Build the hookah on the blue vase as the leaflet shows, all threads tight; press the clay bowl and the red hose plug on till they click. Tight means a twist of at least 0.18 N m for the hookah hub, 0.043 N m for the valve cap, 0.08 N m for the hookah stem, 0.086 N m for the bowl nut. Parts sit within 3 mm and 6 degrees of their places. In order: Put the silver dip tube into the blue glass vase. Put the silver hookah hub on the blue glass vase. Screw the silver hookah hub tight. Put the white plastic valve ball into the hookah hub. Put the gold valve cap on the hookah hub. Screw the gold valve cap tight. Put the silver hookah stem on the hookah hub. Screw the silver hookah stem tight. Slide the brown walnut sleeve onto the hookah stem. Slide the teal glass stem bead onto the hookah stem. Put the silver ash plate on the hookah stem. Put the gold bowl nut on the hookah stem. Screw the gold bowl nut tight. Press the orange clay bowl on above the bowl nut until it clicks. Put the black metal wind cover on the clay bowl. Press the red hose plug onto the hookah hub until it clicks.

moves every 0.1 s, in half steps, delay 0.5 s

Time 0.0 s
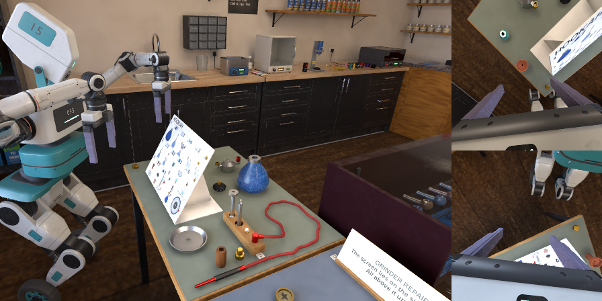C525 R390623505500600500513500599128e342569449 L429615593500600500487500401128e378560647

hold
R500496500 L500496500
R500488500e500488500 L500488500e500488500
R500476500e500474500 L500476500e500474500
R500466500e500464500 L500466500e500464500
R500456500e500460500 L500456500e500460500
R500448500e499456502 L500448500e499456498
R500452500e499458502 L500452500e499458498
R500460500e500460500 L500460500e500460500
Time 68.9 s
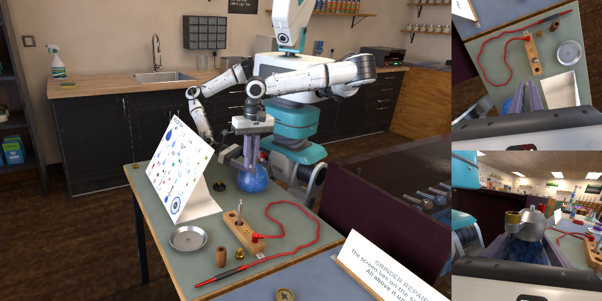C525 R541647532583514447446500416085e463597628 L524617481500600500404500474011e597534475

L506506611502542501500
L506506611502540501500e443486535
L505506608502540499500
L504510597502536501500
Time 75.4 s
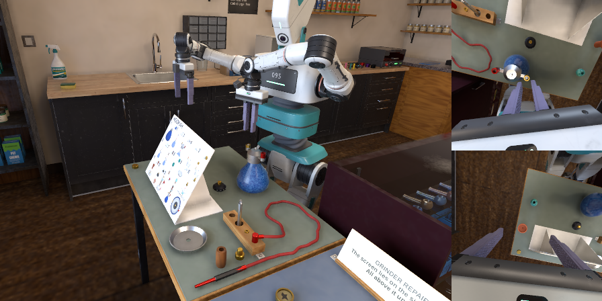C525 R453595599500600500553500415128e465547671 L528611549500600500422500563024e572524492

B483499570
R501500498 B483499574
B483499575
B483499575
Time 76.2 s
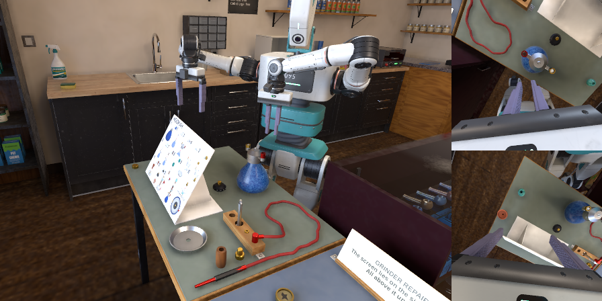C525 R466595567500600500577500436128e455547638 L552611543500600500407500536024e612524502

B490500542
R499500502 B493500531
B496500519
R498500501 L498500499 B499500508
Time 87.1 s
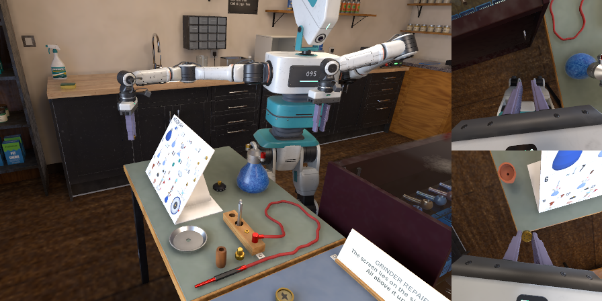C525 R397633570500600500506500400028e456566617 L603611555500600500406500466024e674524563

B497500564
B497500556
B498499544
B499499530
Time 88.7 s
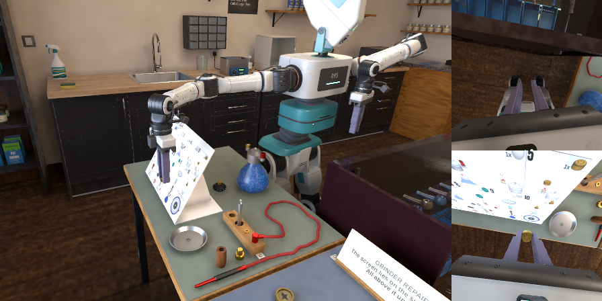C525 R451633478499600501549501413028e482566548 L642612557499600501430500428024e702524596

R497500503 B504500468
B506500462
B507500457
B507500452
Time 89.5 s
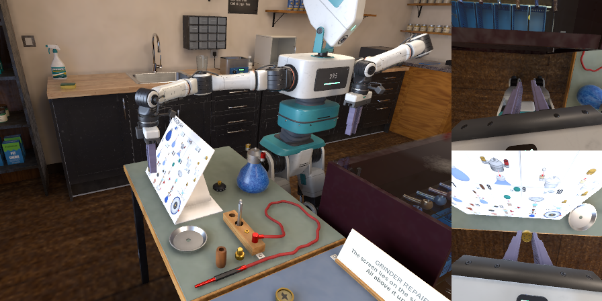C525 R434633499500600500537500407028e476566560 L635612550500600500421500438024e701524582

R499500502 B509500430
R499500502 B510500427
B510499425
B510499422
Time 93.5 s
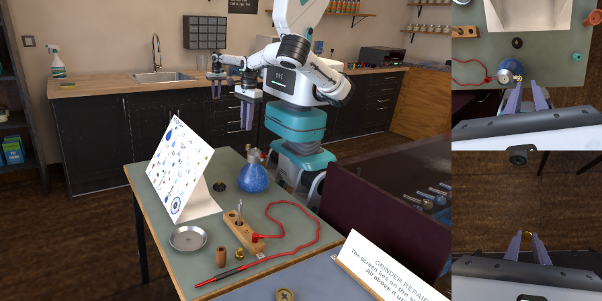C525 R486633758500600500405500469028e547566713 L525612555500600500444500583024e550524487

R497492394498460499500e530508499 L523510440533476447540
R497492388498456499500e523502499 L521510431541474448537
R497492388498456499500e517500499 L520510429548472452500
R496492390498456499500e504502499 L516510426552470459500
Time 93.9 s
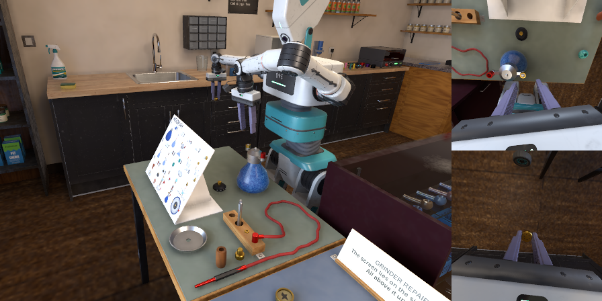C525 R486633748500600501410500457028e552566713 L527613552517598508437504577063e550529483

R496492390498458499500e494500500 L513512422554468466500
R496492390498458499500e489498501 L507522421553466476500
R496494390499456498500e480498502 L499536422549466484500
R494492389498456499500e470500501 L484556443536472490500
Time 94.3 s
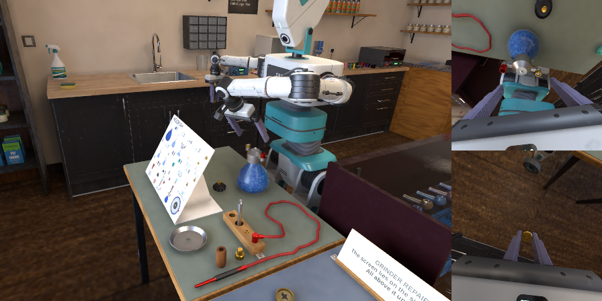C525 R485631725499600501427500431028e559567713 L532615538547579540426511566128e557546468

R496494390498458499500e460500500 L472576468522480496500
R496494390498458499500e450498499 L468578496509492499500
R498492391498456499500 L471568514502498501500
R502492392498456499500 L478548518
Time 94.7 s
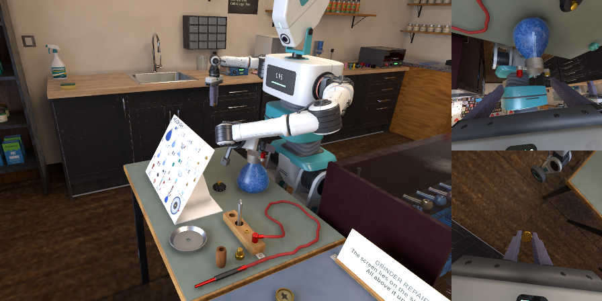C525 R484629701499600501453501412028e559567713 L534619521546542578413504549128e572565457

R508492392498456499500 L486532512
R512492391498456499500 L492516506
R516494392498458499500 L497506503
R522492394498458499500
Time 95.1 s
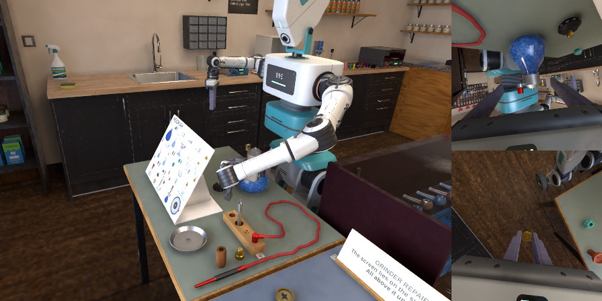C525 R483628677499600501485501401028e551566713 L529634515537527589408501538128e571579460

R526492395498456499500
R530492394499456498500
R534492395499456498500
R538492397498456499500e403482428
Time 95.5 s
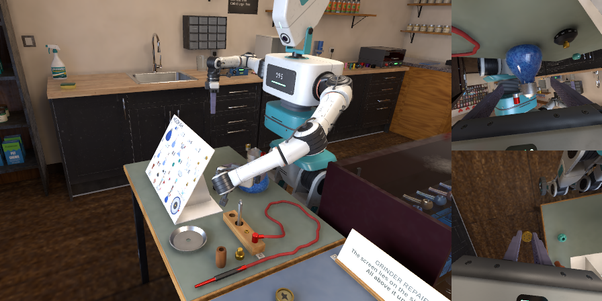C525 R485626653499600501519501402028e535563711 L526640517537528589408500538128e566584464

R541492400498458499500e406476417
R543492400498458499500
R543494400498458499500
R544494398498458499500
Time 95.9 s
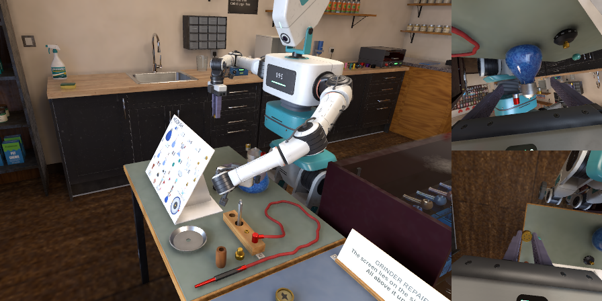C525 R491624629500600501550501413028e514561703 L526641518537528589408500538128e566584464

R544492398498458499500
R546492399498456499500e455478367
R546492399498456499500
R545492401498458499500
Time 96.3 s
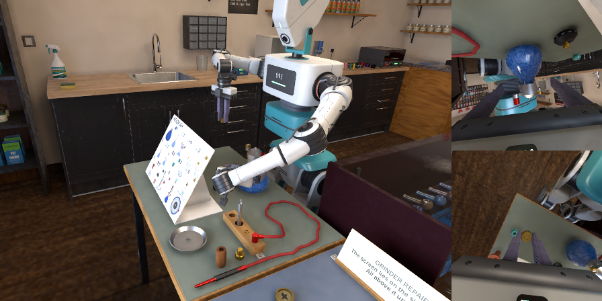C525 R501623607500600501576501434028e492556684 L526641518537528589408500538128e566584464

R545492401498458499500
R543494400498456499500
R542496402500458500500
R539502414498464499500
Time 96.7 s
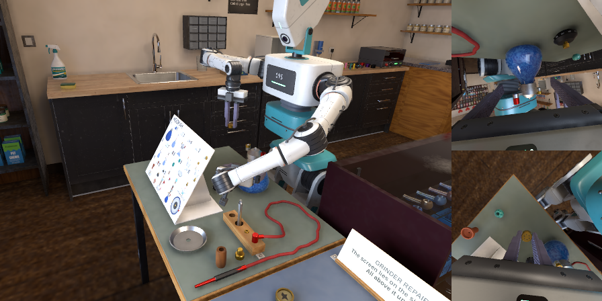C525 R511621585500600501593501463028e478552655 L526641518537528589408500538128e566584464

R532508428498470499500e521500423
R518516453498480499500
R509520478498490501500
R502514494
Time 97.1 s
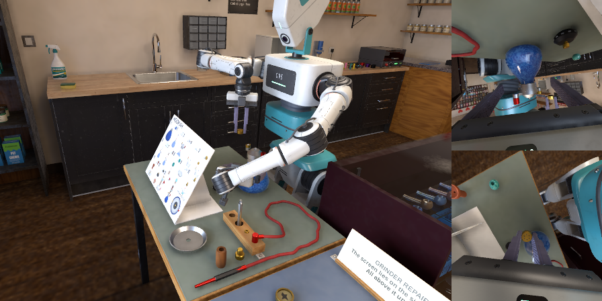C525 R520620563500600501600500495028e476551627 L526641518537528589408500538128e566584464

hold
hold
hold
L505504512
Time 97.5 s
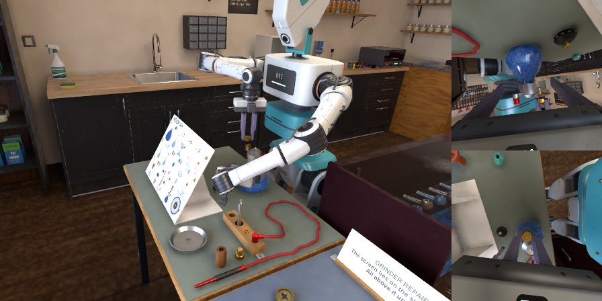C525 R526622549500600501599500514028e481551609 L526641517537528589408500538128e566584464

L513508527
L520512544
L526518558
L529522569e510504495
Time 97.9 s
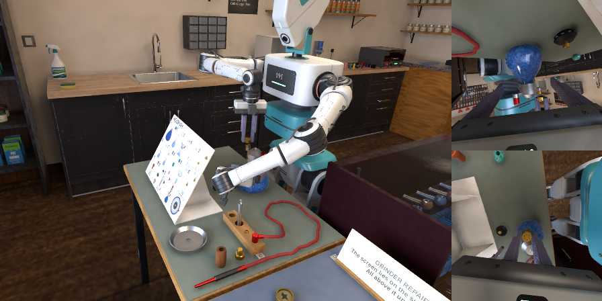C525 R527623549499600500599501515028e481552608 L526641518537528589408500538128e566584464

L530522572
L527518563
L522516551
L516512536
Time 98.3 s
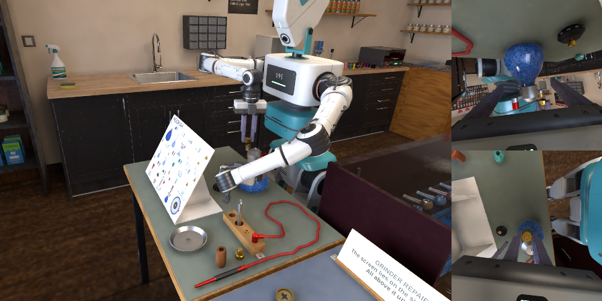C525 R527623549500600500599500515028e481552608 L529643525537529589408500538128e568584463

L511508526
L505504512
L501502502
hold
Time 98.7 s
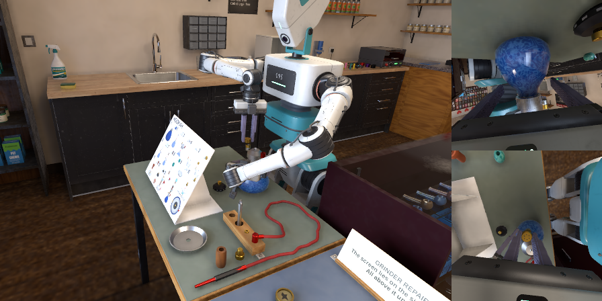C525 R526623549500600500599500515028e481552608 L536647540537528589408500538128e571586462

L500500500500502500460
L500500500500502500460
L500500500500500500460
hold
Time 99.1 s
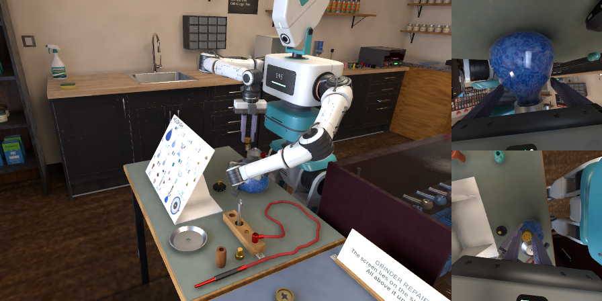C525 R526623549499600500599501515028e481552608 L538649544537528589408500538128e571588462

L500500500500500500465
hold
hold
hold
hold
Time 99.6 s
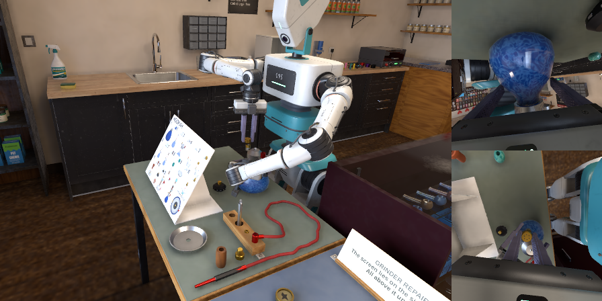C525 R526623549499600500599501515028e481552608 L538649544537528588408500539116e571588463

hold
R500500500501492498500
R502502499501482498500
R502504499500472500500
R502506499500466500500
R502510499500470500500
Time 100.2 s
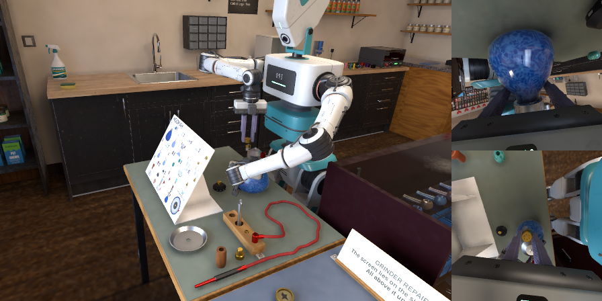C525 R527623549499600500599501515028e481552608 L537648545537528589408500538087e571588462

R502514499500478500500
R502516501
R500516500
R500510500500500500500
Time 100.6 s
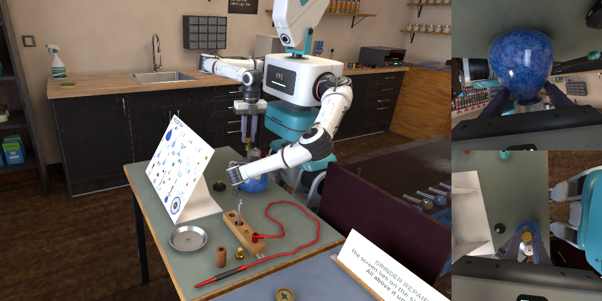C525 R527624549500600500596500527028e481553608 L537648545537528589408500538087e571588462

hold
hold
R498504499501544498500
R498504499501590498500
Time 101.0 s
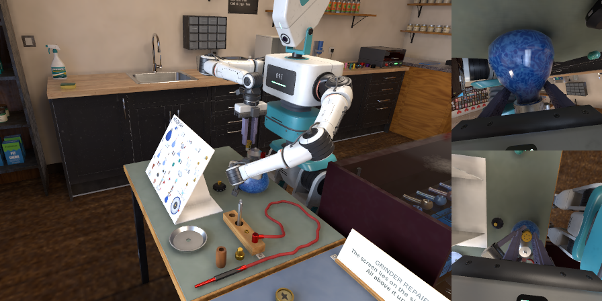C525 R528627549500600500590500543028e481555607 L537648545537528589408500538087e571588462

R498504499500608500500
R500504500500608500500
R500504500500608500500e503490497
R500504500502608501500
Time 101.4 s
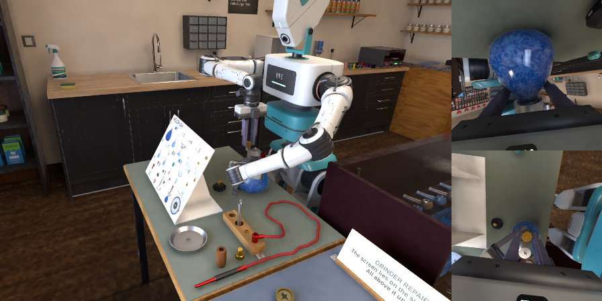C525 R528628549500600500590500543028e481556607 L537648545537528589408500538087e571588462

R500504500502610501500
R500502500500610500500
R500502500501608498500
R501502498501608498500
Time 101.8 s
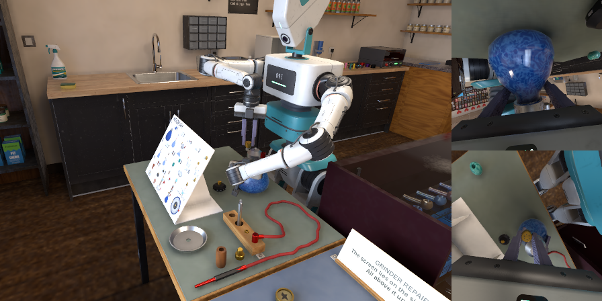C525 R528628549501600500596499472028e481555608 L537648545537528589408500538087e571588462

R501502498500608500500e502488499
R501502498500608500500
R501502498500608500500
R501502498500608500500
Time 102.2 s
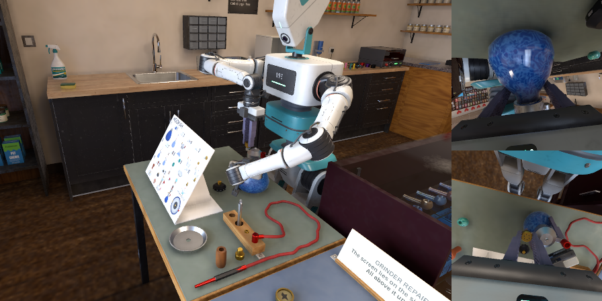C525 R528628549500600500545500411028e481553607 L537648545537528589408500538087e571588462

R501502498500606500500
R501502498500606500500
R501502498500608500500
R499502498500608500500e502486499
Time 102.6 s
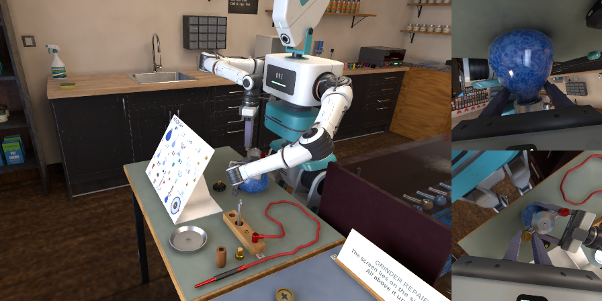C525 R528628549501600500465500406028e481551608 L537648545537528589408500538087e571588462

R499502498501608498500
R499502498500608500500
R499500498500606500500
R499500498500606500500
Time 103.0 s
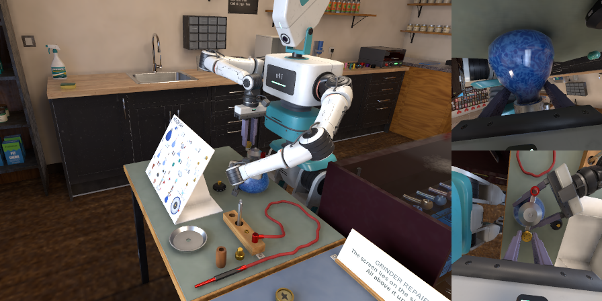C525 R528628549500600500408500461028e481550608 L537648545537528589408500538087e571588462

R499500498500608500500e504482499
R499500498500608500500
R499498498502606501500
R498496499500606500500
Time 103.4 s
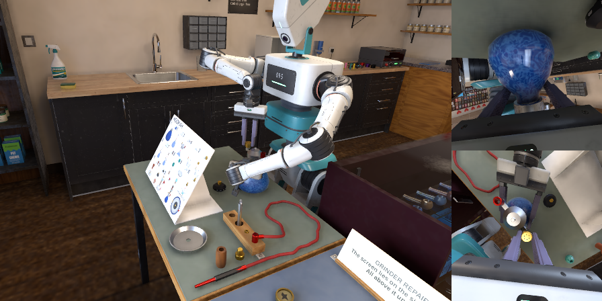C525 R528628549500600500409500541028e482547607 L537648545537528589408500538087e571587462

R498496499500608500500
R498496499502600501500
R498496499502562501500
hold
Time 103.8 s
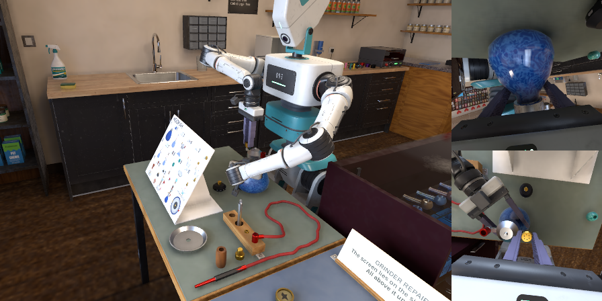C525 R528628549500600500467500594028e483544607 L537648545537528589408500538087e571588462

hold
R498496499500500500500
hold
R498496499500500500510
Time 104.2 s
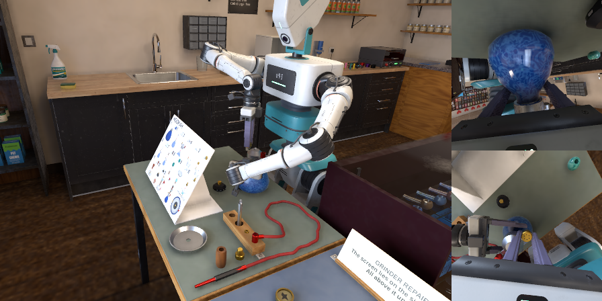C525 R528628549500600500544500590028e483541607 L537648545537528589408500538087e571588462

hold
hold
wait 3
R500502500500492500500
R502502501500454500500
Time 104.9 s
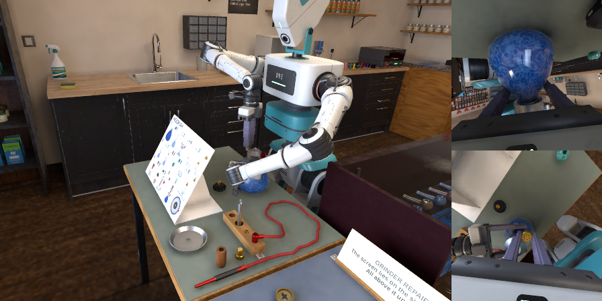C525 R528628549501600500552500585028e484541607 L537648545537528589408500538086e571588462

R502504501500414500500
R500502500500396500500e498510499
R498502499500394500500
R498500499500394500500
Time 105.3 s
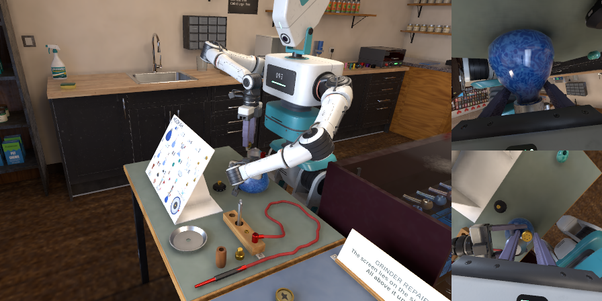C525 R527627549500600500552500585038e484541607 L537648545537528589408500538086e571588462

R500500500500394500500
R500500500500394500500
R500502500500394500500
R499500498498394499500
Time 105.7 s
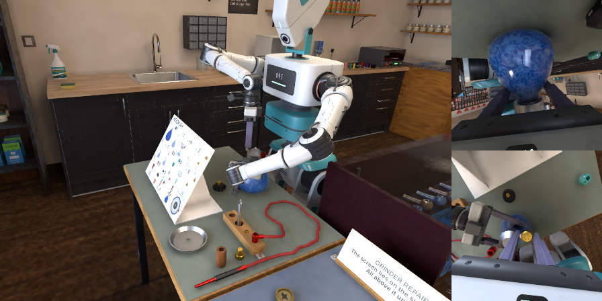C525 R528628549500600500501500600038e483543607 L537648545537528589408500538086e571588462

R499500498498392499500
R500500500500392500500
R500500500500394500500e498506501
R500500500500394500500
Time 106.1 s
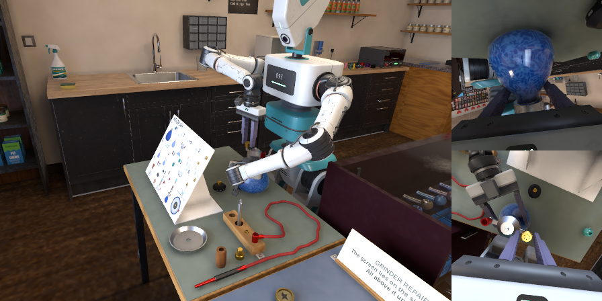C525 R528628549500600500428500570038e482546607 L537648545537528589408500538086e571588462

R500502500500394500500
R500502500500394500500
R498500499501392498500
R498500499501392498500
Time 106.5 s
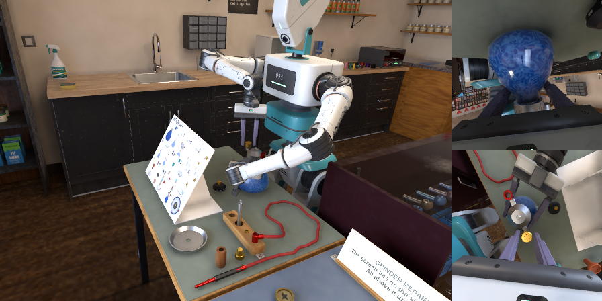C525 R528628549500600500400500495038e482549607 L537648545537528589408500538086e571588462

R500500500500394500500
R500500500498394499500e499500502
R500500500498394499500
R498500499500394500500
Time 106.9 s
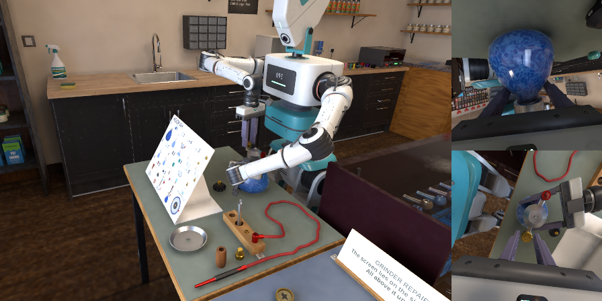C525 R528628549500600500434500424038e481551607 L537648545537528589408500538086e571588462

R501500498500392500500
R501500498500392500500
R498502499500394500500
R498502499500394500500
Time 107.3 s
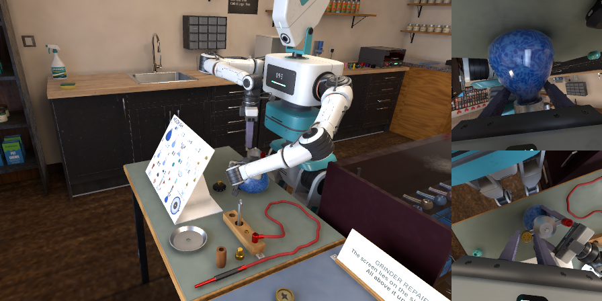C525 R528628549501600500510500401038e481553608 L537648545537528589408500538086e571588462

R500500500498394499500
R500500500498394499500
R500500500500400500487
R500500500500438500500
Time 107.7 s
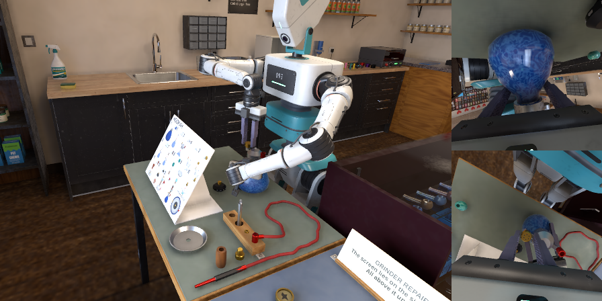C525 R528628549501600500579500439038e481554607 L537648545537528589408500538086e571588462

hold
R498500499500498500500
hold
hold
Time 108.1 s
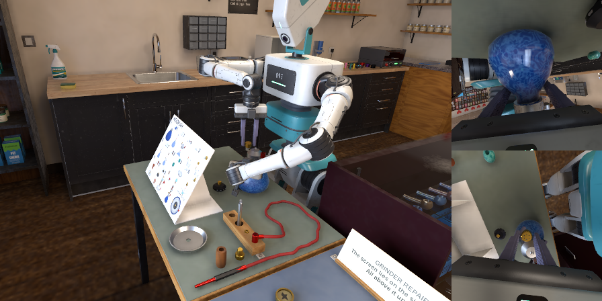C525 R528628549501600500599499515038e481556608 L537648545537528589408500538086e571588462

R500500500500508500500
R500500500500546500500e503490497
R500500500500586500500
R500500500502602501500
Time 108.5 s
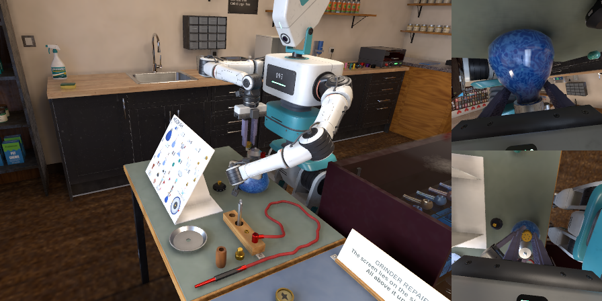C525 R528628549501600500591499542028e481557608 L537648545537528589408500538086e571588462

R500500500502606501500
R500500500502608501500
R500500500500608500500
R500500500500606500500
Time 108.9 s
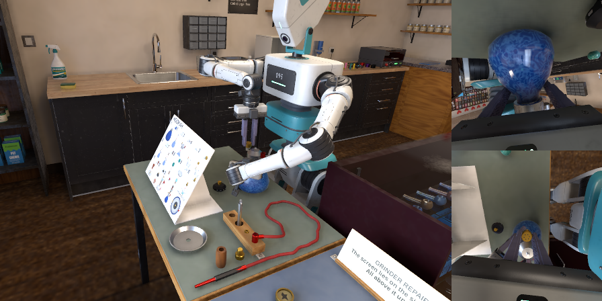C525 R528628549501600500598499519028e481556608 L537648545537528589408500538086e571588462

R500500500502606501500e503486497
R500500500502608501500
R501500498500608500500
R501500498500606500500
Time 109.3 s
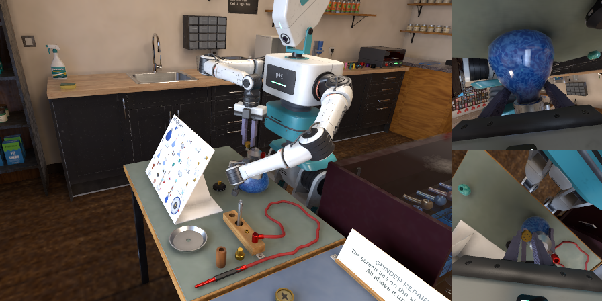C525 R528628549501600500581499442028e481555608 L537648545537528589408500538086e571588462

R501500498501606498500
R501500498501608498500
R501500498500608500500
R501500498500608500500
